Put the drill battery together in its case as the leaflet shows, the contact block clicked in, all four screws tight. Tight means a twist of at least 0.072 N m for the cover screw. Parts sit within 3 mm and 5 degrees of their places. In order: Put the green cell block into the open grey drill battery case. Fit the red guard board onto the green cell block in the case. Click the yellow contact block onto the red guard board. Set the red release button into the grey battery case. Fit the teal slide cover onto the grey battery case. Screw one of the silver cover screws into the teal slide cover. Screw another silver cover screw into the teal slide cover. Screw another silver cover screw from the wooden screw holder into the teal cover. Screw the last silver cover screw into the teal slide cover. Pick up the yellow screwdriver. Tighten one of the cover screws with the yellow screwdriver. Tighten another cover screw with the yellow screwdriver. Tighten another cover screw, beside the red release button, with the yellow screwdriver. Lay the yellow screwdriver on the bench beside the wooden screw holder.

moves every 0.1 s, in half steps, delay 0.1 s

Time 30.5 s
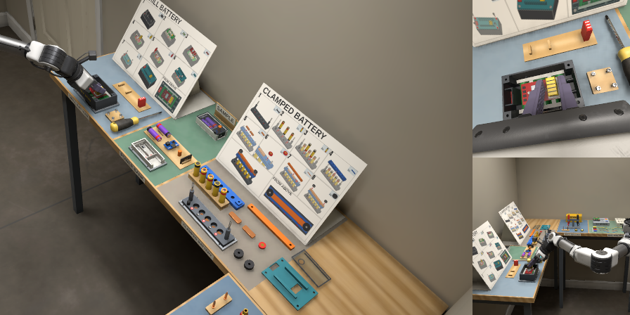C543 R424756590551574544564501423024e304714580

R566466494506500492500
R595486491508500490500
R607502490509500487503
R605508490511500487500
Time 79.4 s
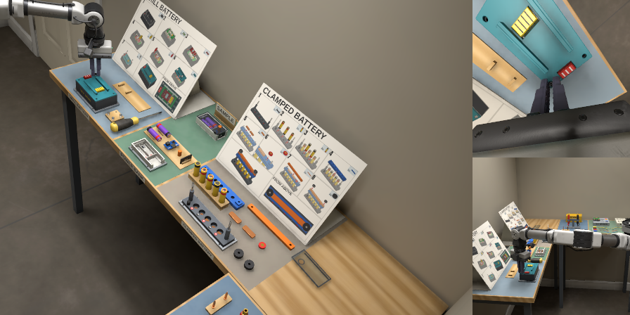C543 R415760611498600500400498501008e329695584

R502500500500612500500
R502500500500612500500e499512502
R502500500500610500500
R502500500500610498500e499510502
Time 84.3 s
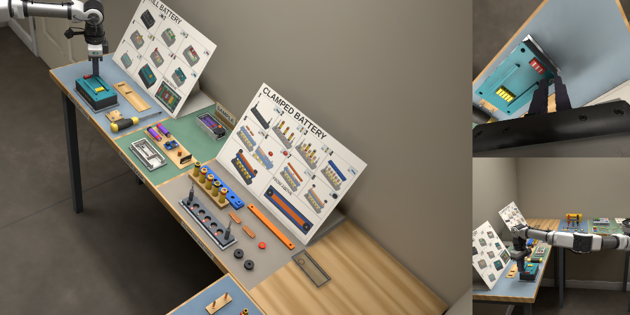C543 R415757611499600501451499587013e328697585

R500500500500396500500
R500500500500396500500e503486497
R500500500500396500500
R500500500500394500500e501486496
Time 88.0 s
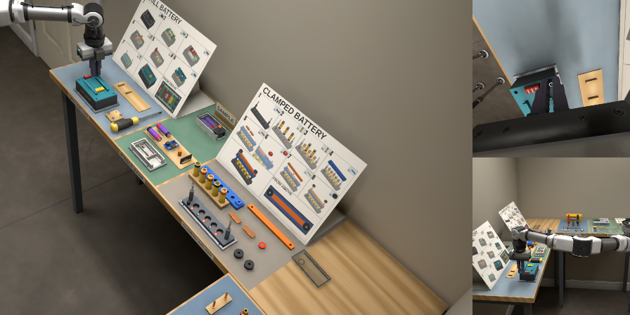C543 R414760612498600501595501532008e328702586

R501500498498612500500
R501500498498612500500e502504500
R501500498500612500500
R501500498500612500500e498508500
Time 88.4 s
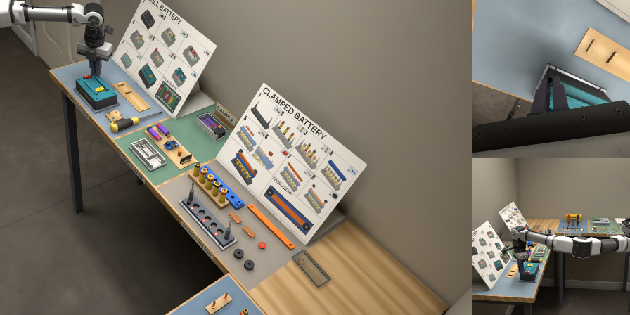C543 R415760612499600501588502452008e328704586

R501500498500612500500e498506500
R500500498500604500500
R500500498500564500500
R500500498500524500500
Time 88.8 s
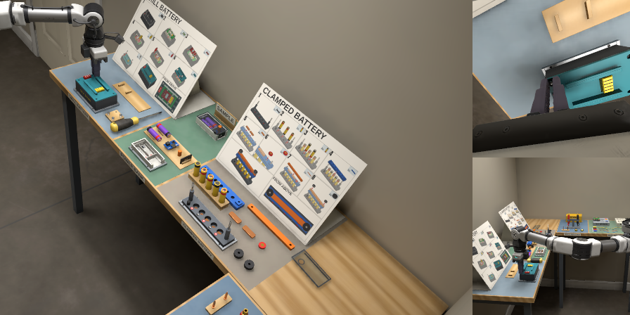C543 R415760611499600501545501411008e328705586

hold
hold
R500500500500498500510
R500500500500498500505
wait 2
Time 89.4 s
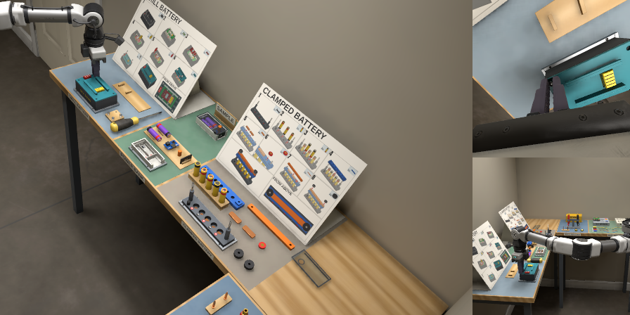C543 R415760611499600501545501411013e328706586

hold
R500500500
R500498500500498500500
R500490500500484500500e504486499
R500482500500464500500e501482498
R500486500500434500500e500488498
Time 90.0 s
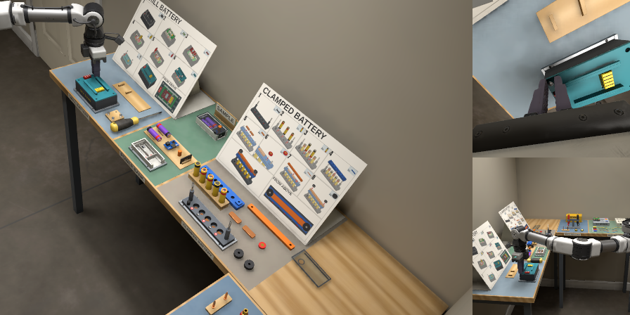C543 R415759611499600501552501415013e328703586

R500496500500410500500e502494500
R500500500500398500500
R500500500500396500500e500490498
R500500500500396500500
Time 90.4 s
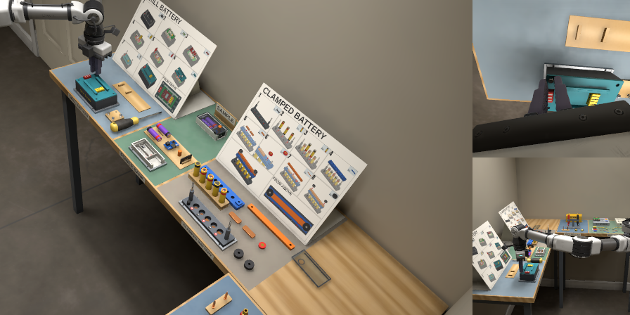C543 R415758611499600501594502466013e328702586

R500500500500396500500
R500500500500396500500e502494500
R500500500500396500500
R500500500500396500500e500490498
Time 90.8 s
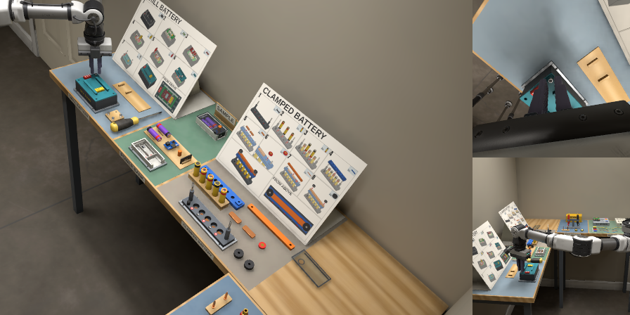C543 R415757611498600501591501541013e328701585

R500500500500396500500
R500500500500396500500e501486498
R500500500500396500500
R500500500500396500500e501488498
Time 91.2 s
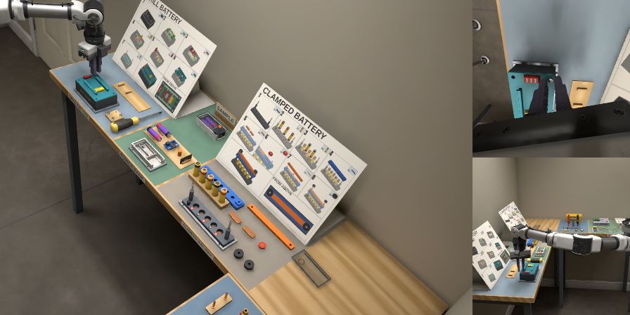C543 R415757612499600501526500596013e328698585

R500500500500394500500
R500500500500394500500e501488498
R502500500500396500500
R500500500500396500500e501484496
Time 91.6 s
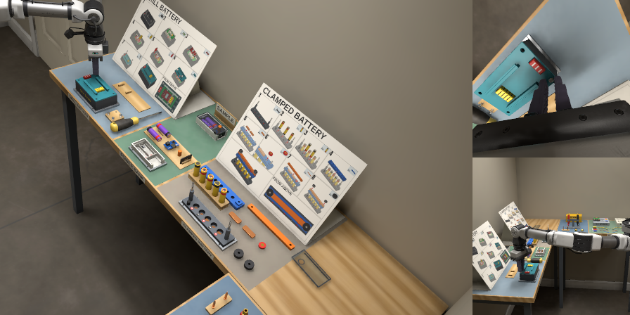C543 R415757612498600501459499591013e329696585

R500500498500396500500
R500498500500396500500
R500500500500396500500e499488496
R500502500500396500500
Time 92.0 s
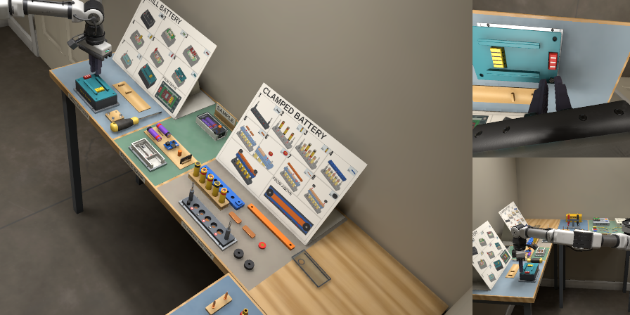C543 R415758611498600501404498527013e329693584

R500500500500396500500e503484495
R500500500500396500500
R500500500500400500500e503484495
R500510500500422500500
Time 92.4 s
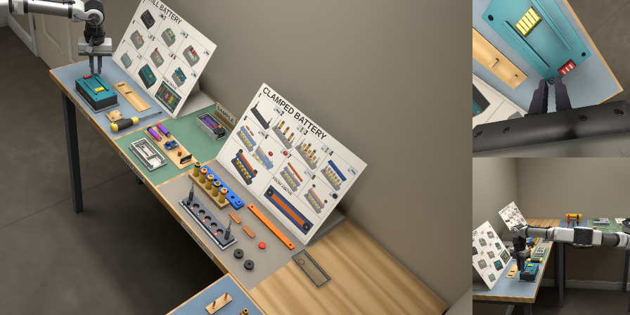C543 R415758611498600500408498461013e330690583

R500516500500450500500
R500514500500476500500
R500506500500492500500
hold
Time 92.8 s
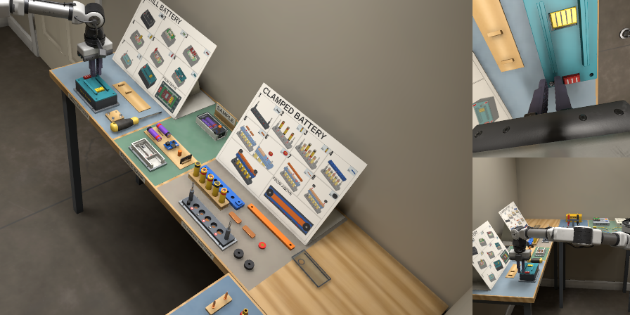C543 R415760611498600500426499433013e330691583

R500500500500500500487
hold
hold
hold
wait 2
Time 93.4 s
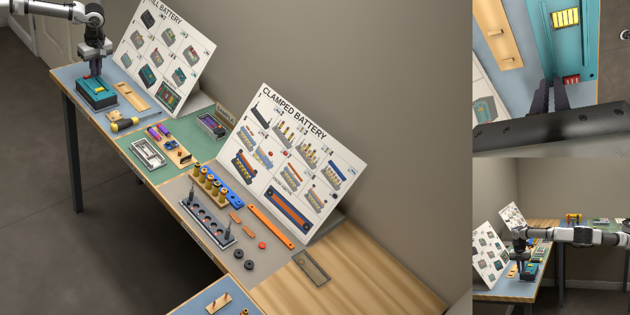C543 R415760611498600500426499433008e330691583

R500500500500508500500
R500500500500546498500e499504502
R500500500500588498500
R500500500500608500500e499514504
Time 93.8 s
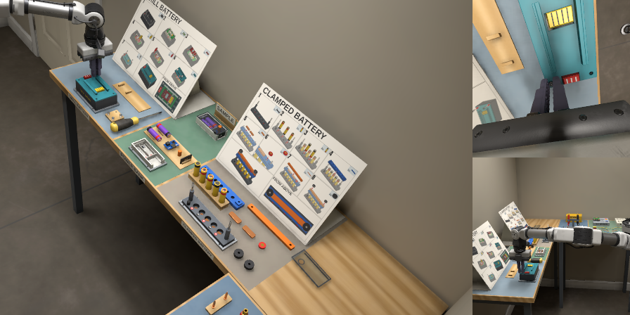C543 R415760611498600500408499461008e329692583

R500500500500610500500
R500500502500610500500e501514504
R500500502500610500500
R502500501500612498500e499510502
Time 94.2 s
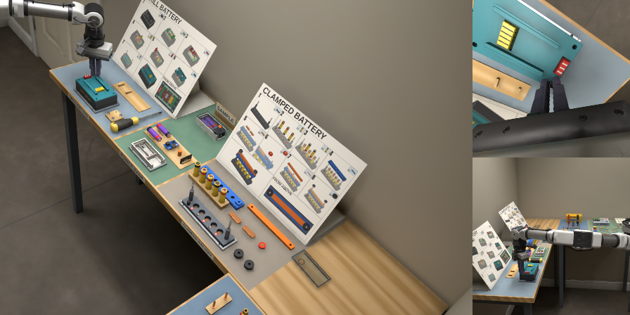C543 R414760611498600500409498541008e329695584

R502500500500612498500
R502500500500612500500e499512502
R502500500500612500500
R502500500500610498500e501514504
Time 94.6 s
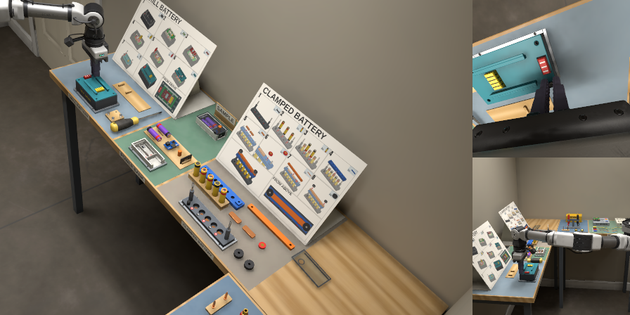C543 R414760611498600500470499595008e328698585

R502500500500610498500e500508502
R504500499500612500500
R504500499500612500500e498510500
R504500499500612498500
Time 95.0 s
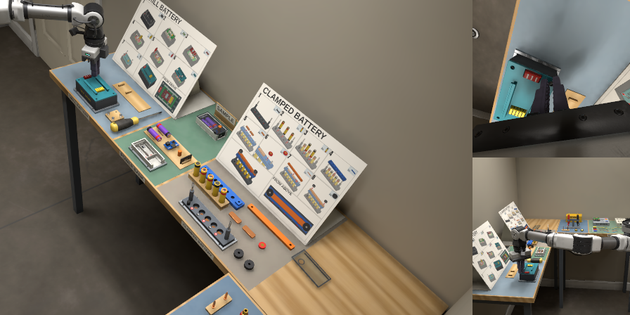C543 R414760612498600500540500592008e328700585

R501500498500612500500e500508502
R501500498500612500500
R501502498500612500500e502508501
R501502498498612500500
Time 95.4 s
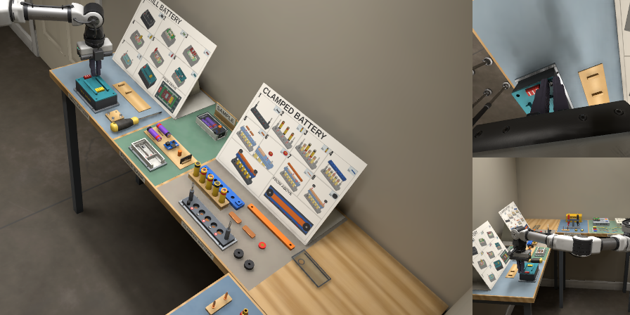C543 R414760612498600501598501522008e328702586

R501500498500612500500e500502500
R501500498500610500500
R501500498500610500500e502506501
R501500498498612500500
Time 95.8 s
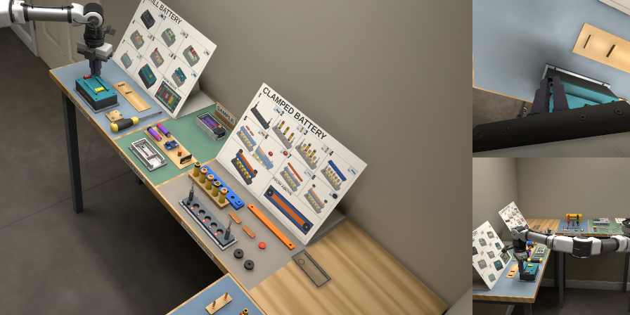C543 R415760612499600501588502452008e328704586

R500500498500604500500e498504500
R500500498500566500500
hold
hold
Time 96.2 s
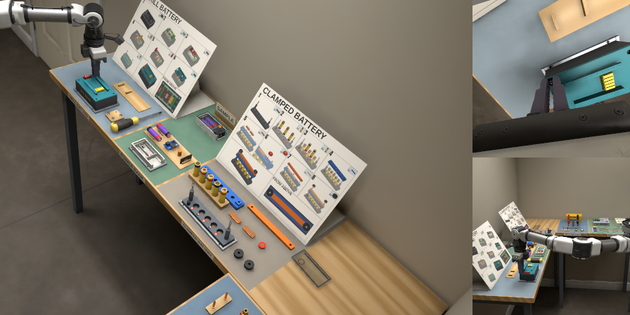C543 R415760611498600501545501411008e328704586

R502500500
R502500500500502500510
R502500500500502500505
hold
hold
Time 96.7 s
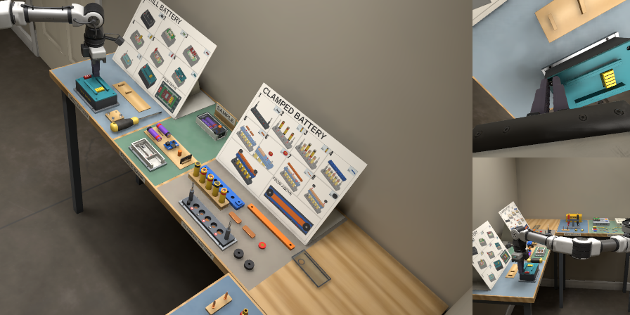C543 R415760611498600501544501410008e328704586

hold
hold
R498498500
R500482498
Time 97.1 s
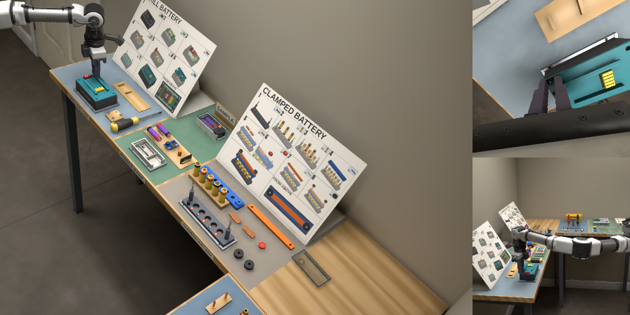C543 R415760611498600501544501410013e328704586

R504466493500492500500
R516470465500454500500e509480496
R528482439500416500500e513482495
R528492441500398500500e513486495
